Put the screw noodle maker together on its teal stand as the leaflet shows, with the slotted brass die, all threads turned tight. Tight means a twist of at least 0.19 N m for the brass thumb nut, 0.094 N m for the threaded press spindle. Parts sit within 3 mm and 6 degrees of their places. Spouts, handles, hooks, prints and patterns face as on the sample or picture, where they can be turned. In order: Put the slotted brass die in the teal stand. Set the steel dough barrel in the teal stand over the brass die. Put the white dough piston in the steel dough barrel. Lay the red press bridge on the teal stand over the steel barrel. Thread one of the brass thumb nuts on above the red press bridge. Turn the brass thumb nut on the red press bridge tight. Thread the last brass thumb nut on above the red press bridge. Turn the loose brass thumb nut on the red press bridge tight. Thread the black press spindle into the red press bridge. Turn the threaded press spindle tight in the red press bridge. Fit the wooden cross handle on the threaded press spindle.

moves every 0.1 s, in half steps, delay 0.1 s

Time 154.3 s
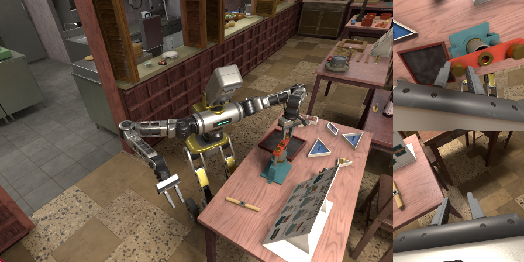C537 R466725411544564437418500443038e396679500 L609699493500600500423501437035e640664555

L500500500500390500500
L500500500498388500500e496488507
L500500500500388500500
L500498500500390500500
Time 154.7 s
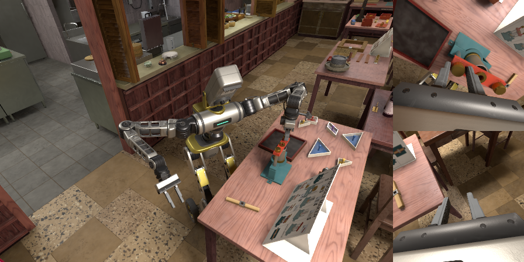C537 R466725411544564437418500443038e396679500 L609699493500600500485500401035e640662556

L500500500500394500500e494486507
L500500500500400500500
L500500500500422500500
L500500500500460500500
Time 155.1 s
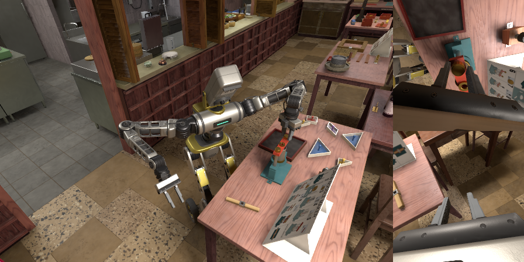C537 R466725411544564437418500443038e396679500 L609699493501600500554500416035e639660557

L500500500500488500500
hold
L500500500500500500465
hold
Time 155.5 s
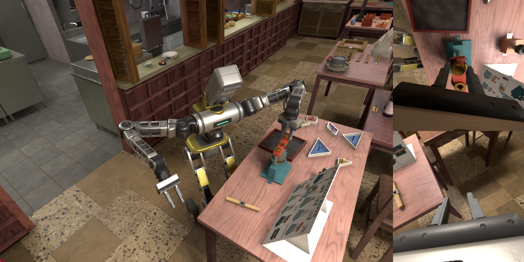C537 R466725411544564437418500443038e396679500 L609699493501600500558500419030e639659557

hold
hold
L500500498500514500500
L500500498500548500500
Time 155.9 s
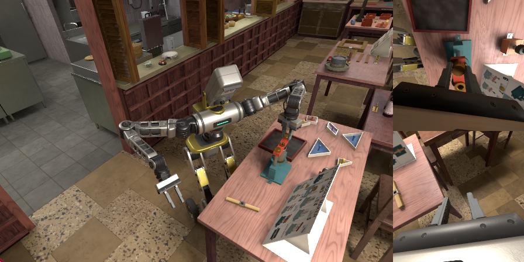C537 R466725411544564437418500443038e396679500 L609699493500600501555500416027e639660557

L500500498498580500500
L500500498500600500500
L500500498500610500500e502506498
L500500498500612500500
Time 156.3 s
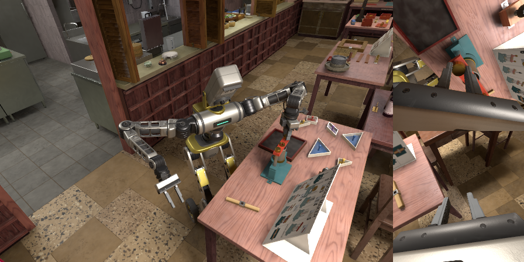C537 R466725411544564437418500442038e396679500 L609699493501600500478500402027e640662556

L500500498500610500500
L500500498500610500500
L500500498500612500500e503508497
L500500498500612500500
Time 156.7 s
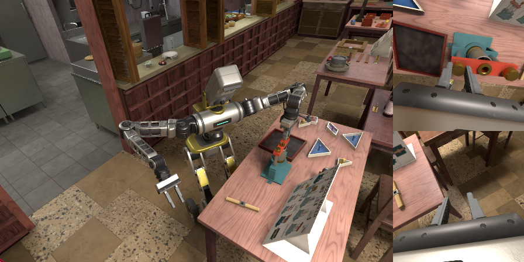C537 R466725411544564437418500443038e396679500 L609699493500600500419500442027e640664555

L500500498500612500500
L500500498500612500500
L500500498500610500500e501504496
L500500498500610500500
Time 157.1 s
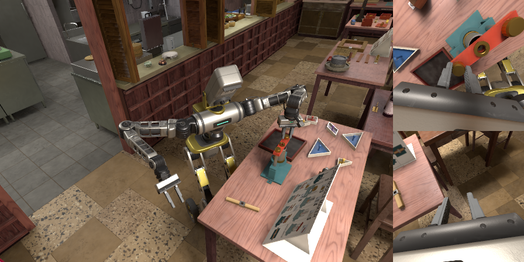C537 R466725411544564437418500443038e396679500 L609699493500600500402500521027e641666554

L500500498500612500500
L500500498500612500500
L500500498500612498500e501504494
L500500498500612498500
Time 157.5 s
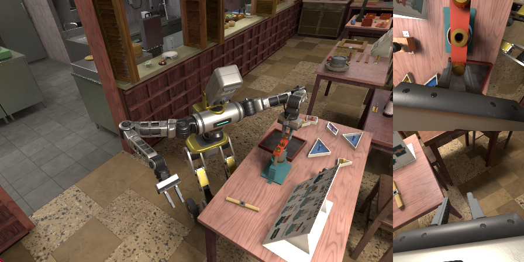C537 R466725411544564437418500443038e396679500 L609699493500600500451500587027e642668553

L500500498500610500500
L500500498500610500500
L500500498500612500500e501504496
L500500498500612500500
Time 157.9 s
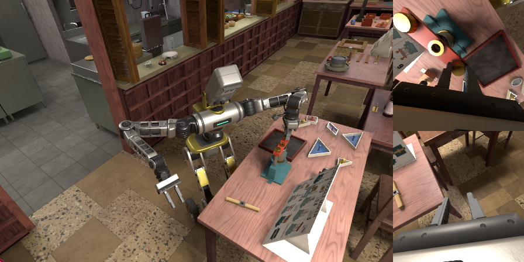C537 R466725411544564437418500443038e396679500 L609699493500600500532500595027e642670552

L500500498498610500500
L500500498500610500500
L500500498500612500500e500502498
L500500498498612500500e499492506
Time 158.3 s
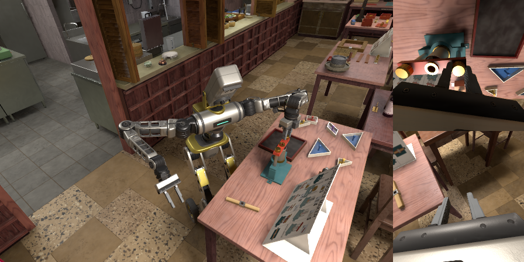C537 R466725411544564437418500443038e396679500 L609699493500600500592500540027e642672551

L500500500500606500500
L500500500500598500500
L500500500500578500500
L500500498500542500500
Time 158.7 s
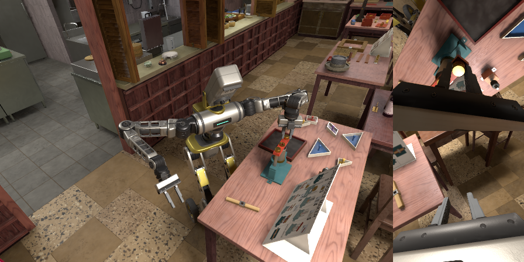C537 R466725411544564437418500443038e396679500 L609700493500600500596500470027e643672551

hold
hold
L500500500498500500510
L500500500498500500509
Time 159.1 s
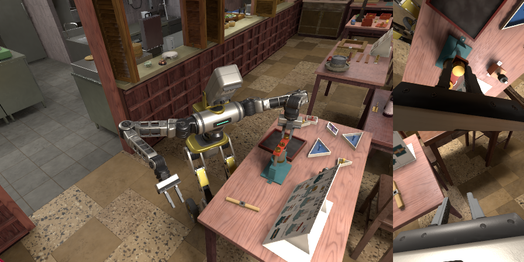C537 R466725411544564437418500443038e396679500 L609700493500600500594500465033e643673551

L500500500500498500500
hold
L500500500500498500500
L500500500500470500500e499492506
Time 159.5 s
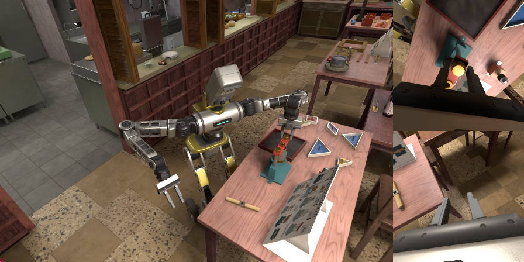C537 R466725411544564437418500443038e396679500 L609699493500600500594500466036e643672551

L500500500500434500500
L500500500500408500500
L500500500500396500500
L500500500500390500500e496486507
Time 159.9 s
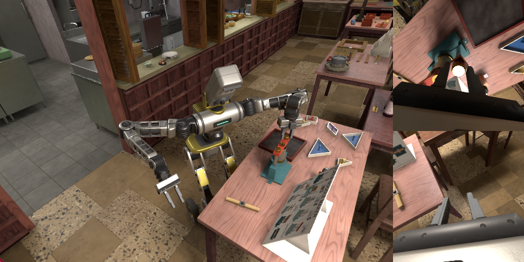C537 R466725411544564437418500443038e396679500 L609700493501600500596499527036e642671552

L500500500500390500500
L500498500500390500500
L500500500498388502500
L500500500498388500500e498490508
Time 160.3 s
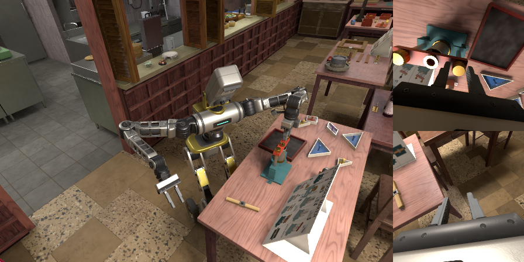C537 R466725411544564437418500443038e396679500 L609700493500600500534500594036e642669553

L500500500500390500500
L500500500500390500500
L500500500500388502500
L500500500500388502500e496488507
